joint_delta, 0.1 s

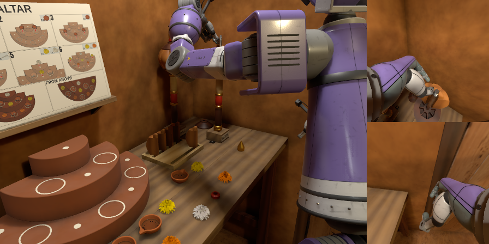R joints 63 50 -80 124 4 -94 140, 435 -183 69, 34 22 -91, 54 -84 0, 30, tips 16 16 107, 16 78 108, 6 43 74, -10 40 66. L joints 98 31 -27 75 68 -87 43, 644 158 451, -4 -65 -76, -100 -3 7, 9, tips 15 -30 124, 15 -64 126, 6 -44 68, -10 -41 64. Torso joints 442. Base. Camera -549 451 562, 92 -11 -37, -12 -99 -2

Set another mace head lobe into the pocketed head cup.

R500500500500500500500501t499501500i500500500m500500500r500500500 L519493497480499494496499t500500500i500500500m500500501r500500501 B500500500
